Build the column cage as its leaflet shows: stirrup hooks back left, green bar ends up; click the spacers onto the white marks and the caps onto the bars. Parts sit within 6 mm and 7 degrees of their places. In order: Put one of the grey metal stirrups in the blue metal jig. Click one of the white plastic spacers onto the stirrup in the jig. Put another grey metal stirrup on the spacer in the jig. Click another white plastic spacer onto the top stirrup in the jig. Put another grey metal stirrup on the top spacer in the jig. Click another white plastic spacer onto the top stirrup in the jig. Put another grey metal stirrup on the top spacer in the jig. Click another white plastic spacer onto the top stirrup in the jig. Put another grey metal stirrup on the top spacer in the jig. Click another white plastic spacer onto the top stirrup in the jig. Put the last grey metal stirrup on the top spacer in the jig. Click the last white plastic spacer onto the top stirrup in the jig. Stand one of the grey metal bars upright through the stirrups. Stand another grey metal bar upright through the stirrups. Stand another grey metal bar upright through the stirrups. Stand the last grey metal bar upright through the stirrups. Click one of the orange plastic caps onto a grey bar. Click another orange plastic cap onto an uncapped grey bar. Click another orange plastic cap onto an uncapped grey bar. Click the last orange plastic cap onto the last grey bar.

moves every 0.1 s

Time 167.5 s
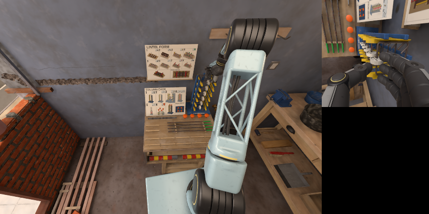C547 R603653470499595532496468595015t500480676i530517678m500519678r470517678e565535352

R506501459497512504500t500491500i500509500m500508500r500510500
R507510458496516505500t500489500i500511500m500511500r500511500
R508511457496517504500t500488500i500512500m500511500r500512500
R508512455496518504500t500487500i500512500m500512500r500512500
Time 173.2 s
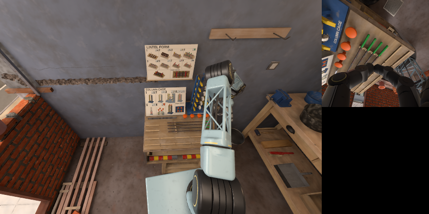C547 R626718433470594483550500414000t500485674i530623659m500506674r470622659e571588386

R506517505493517506500
R506517505493517506500m500505502
R506517505494517505500
R505520506494516505500
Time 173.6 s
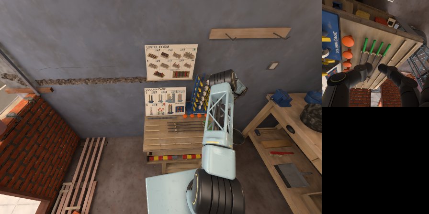C547 R629725435459589482528494404012t500481675i530625657m500517678r470625657e581601386

R504524508494515505500
R501534511495512504500
R498543515496508502500
R495545516498504501500
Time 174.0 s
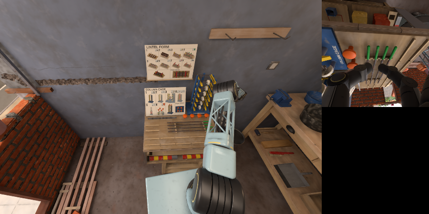C547 R629735439451586483512487402013t500481675i530625657m500517678r470625657e589618386

R494540515
R496528510
hold
hold
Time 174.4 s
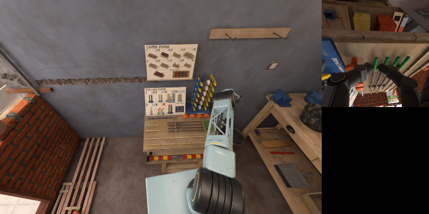C547 R627750444450585483511486402013t500481675i530625657m500517678r470625657e593631385

R500499500
R500500500
R497505499500500499500
R491513495
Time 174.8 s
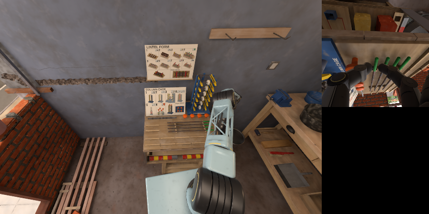C547 R627750444451586483510486401013t500481675i530625657m500517678r470625657e592631385

R486519493499500499500
R487520494e487507504
R491514497500500499500
R496507498
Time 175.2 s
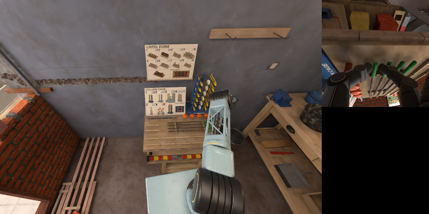C547 R623757442452586483510486402012t500481675i530625657m500517678r470625657e588632387

hold
Rm500501500
R499501500t500502500m500497500
Rt500504500m500496500
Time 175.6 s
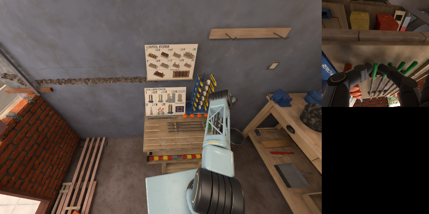C547 R622758442452586483510486402011t500481675i530625657m500516678r470625657e587632387

R499500500
R500500500t500504500m500499500
Rt500509496i500498502m500483492r500498502
Rt500518491i500494505m500469483r500494505
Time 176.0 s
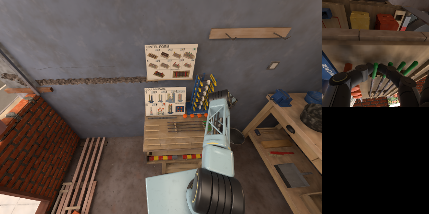C547 R622758442452586483510486402006t500484675i530625657m500513678r470625657e587632387

Rt500514493i500491508m500475488r500491508
Rt500513494i500492507m500478490r500492507
Ri500492506r500492506
Ri500492506r500492506
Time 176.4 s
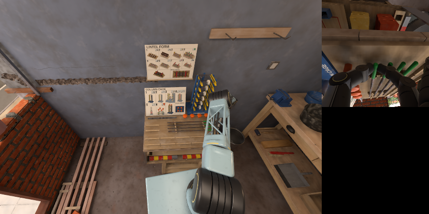C547 R622758442452586483510486402004t500485675i530617664m500512677r470617664e587632387

Ri500494504r500494504
R500498500
R500496500500500499500
R499491500500500497500
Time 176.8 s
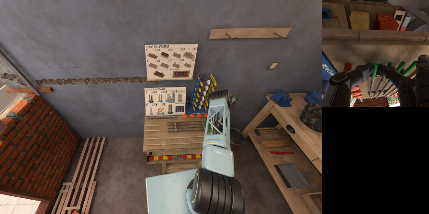C547 R622757442453586483510486402004t500485675i530605672m500512677r470605672e587632387

R498485500501500495500
R496475500501500492500t500514494i500504498m500476488r500504498
R494465499501500490500t500518492m500471485
R492455499502499488500t500521490m500467482
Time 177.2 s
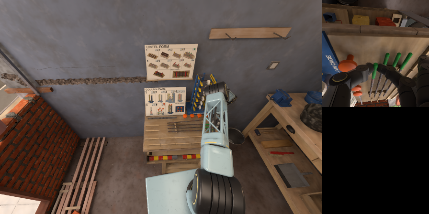C547 R621748442461591484508487401004t500485675i530606671m500512677r470606671e577618390

R489449499502499486500t500524488m500463478e448441504
R486445500502499485500t500527486i500499501m500459474r500499501e442443501
R484444500502499485500t500529483i500498501m500456470r500498501e440446496
R483445499502499485500
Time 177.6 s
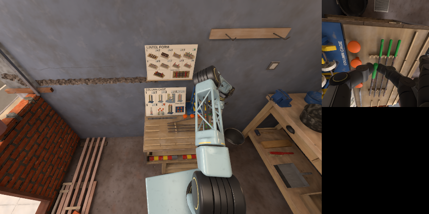C547 R617730441478597488507489401003t500485675i530607671m500512677r470607671e556594390

R483447499502499484500
R481448499502499484500i500498501r500498501
R479449499502498484500
R478451499503498484500t500528484i500497502m500455470r500497502
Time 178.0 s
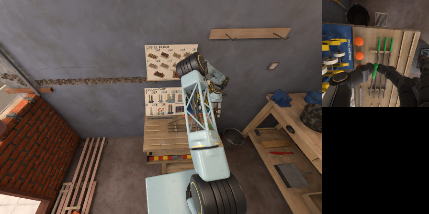C547 R609706441502600492506492400003t500486674i530604672m500512677r470604672e532576383

R476453498504497485500
R474456498505496485500e439475472
R472459498506495485500e440478469
R470462498506494485500i500501499r500501499e446477466
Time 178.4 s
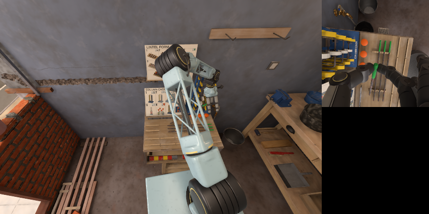C547 R599688440523597501511499401003t500486674i530602674m500512677r470602674e509564372

R469465498506494485500e449480465
R469468498506494486500e447488466
R467471498505493486500i500498501r500498501e445496466
R465473498505493486500
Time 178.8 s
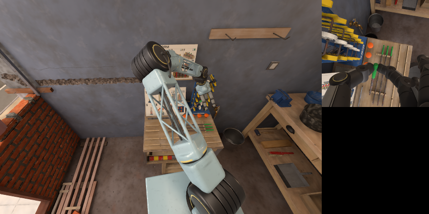C547 R589676440539591511519504402003t500486674i530603673m500512677r470603673e488558357

R463477497505493487500
R462479497504493487500
R460481497503493487500i500498501r500498501
R457482497504493487500
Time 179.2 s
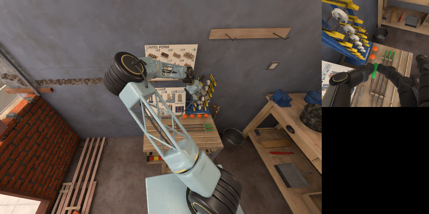C547 R574666439553582522530506405003t500486674i530601674m500512677r470601674e466561342

R455484496504493486500
R451484497503492485500
R449484498503491485500
R449484500503491485500
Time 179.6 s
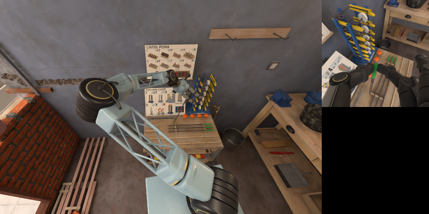C547 R552658438566567534543503410003t500486674i530600675m500512677r470600675e445575323

R455483500502491486500
R462481503501491488500
R472478505501492490500
R483475507501492493500
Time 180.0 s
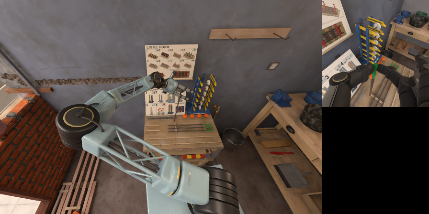C547 R536649439572554544555497416003t500486674i530600675m500512677r470600675e433588309

R493471509501492495500
R503465512501493497500
R511461513500493499500
R515457515500493500500
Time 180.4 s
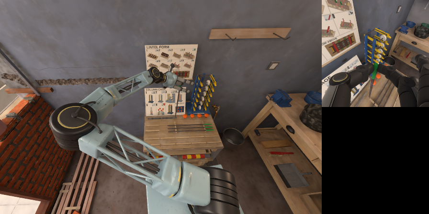C547 R535636444569550552563494422003t500486674i530600675m500512677r470600675e435580307

R517453516501493500500
R518450516501493500500
R518449517501493500500e532451503
R519448517501493500500
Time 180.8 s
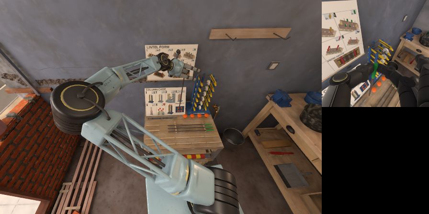C547 R541619450564550558569494428003t500486674i530600675m500512677r470600675e446561309

R519447517501493499500
R517447516501493499500
R516448515501493499500e535461499
R516447515502495499500e534464499
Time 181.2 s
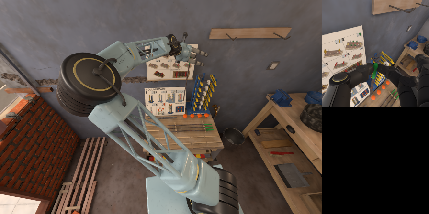C547 R549594458558549565577494436003t500486674i530600675m500512677r470600675e460543309

R518448514502496499500e531470501
R517450515e527478503
R517452514502498499500
R519453514
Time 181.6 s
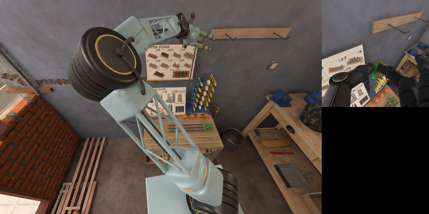C547 R556574464556547568579494439003t500486674i530600675m500512677r470600675e472533311

R522456513502500499500
R524461514502500499500
R526466514502500498500
R528470513
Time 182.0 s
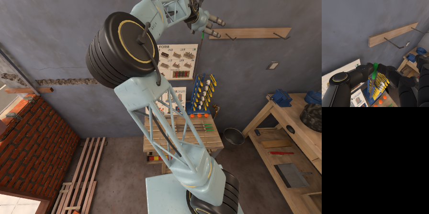C547 R565559469556545569579494439003t500486674i530600675m500512677r470600675e481529316

R530475512502500499500
R530480511502499499500
R530484510502499499500
R528487508502500499500
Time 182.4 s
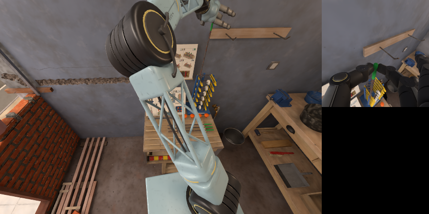C547 R578549475557543570579494439003t500486674i530599675m500512677r470600675e490526321

R526491508502500499500
R522495507
R520497505
R516497503
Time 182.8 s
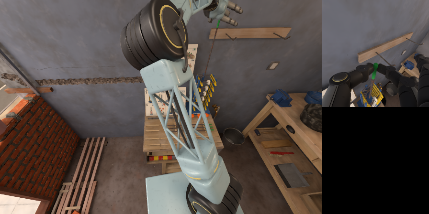C547 R588546478557542571579494439003t500486674i530599675m500512677r470599675e497525326

R512498503501500499500
R508499502
R505500501
hold
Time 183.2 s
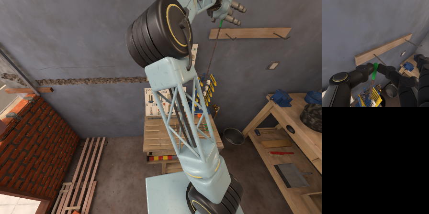C547 R592546479558541571579494439003t500486674i530599675m500512677r470599675e499525327

hold
hold
R500500500
R501502500
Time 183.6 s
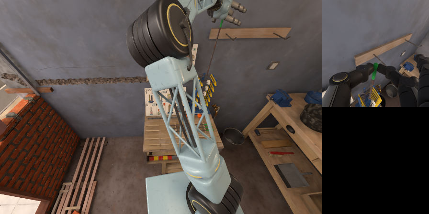C547 R592546479558541571579494439003t500486674i530599675m500512677r470599675e499525327

R502505501
R502510501
R503516502
R504523502
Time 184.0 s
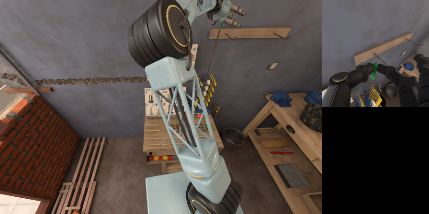C547 R593550480558541571579494439003t500486674i530599675m500512677r470599675e499526328

R504532503
R504540503
R503547504500499500500
R503551504
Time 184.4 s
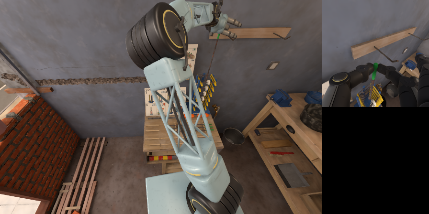C547 R595566481557541571579494439003t500486674i530599675m500512677r470599675e497529332

R504555504
R505556504
R505558506499500500500
R506557508
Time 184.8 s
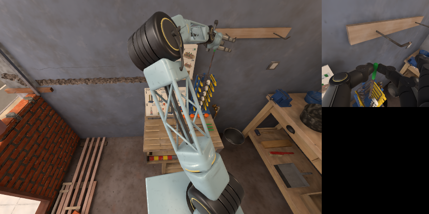C547 R597590483557541571579494440003t500486674i530599675m500512677r470599675e496534339

R507556510498500501500
R510555511498500502500
R511553513498500503500
R513553515497500503500
